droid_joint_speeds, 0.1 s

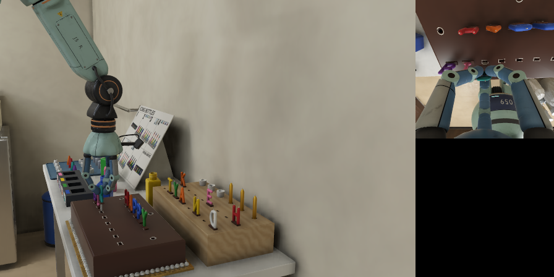R joints -10 15 129 1 33 132, 352 69 128, -3 2 -100, -54 -84 0, 7, tips 0 -12 146, 10 4 145, -11 6 147. Torso joints 315. Base. Camera 175 -924 433, 42 89 -17, 91 -42 2

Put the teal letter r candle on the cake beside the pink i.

[0.01, 0.06, 0.01, 0.01, -0.06, -0.01, 1.00, 0.000, 0.000, 0.000, 0.000, 0.000, 0.000, 0.000, 0.000, 0.000, 0.000, 0.000, 0.000, 0.00]
